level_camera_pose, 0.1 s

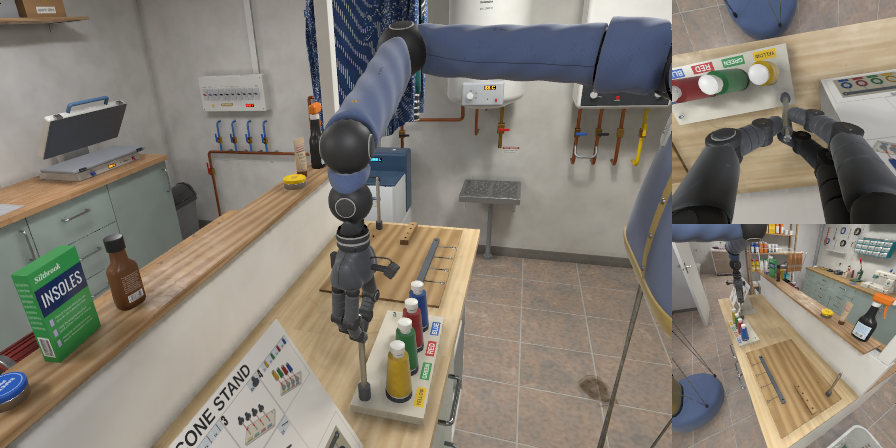R 5 543 754, 0 100 0, -54 0 -84, 0, tips 0 -12 176, 15 13 178, -15 2 176. Base. Camera 1600, -3 39 92, 100 7 0
R501636439500600500446500416000t500500500i500500500m500500500 B500500500

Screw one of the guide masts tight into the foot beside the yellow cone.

R502636438500600500416500446000t500511496i500493497m500499499
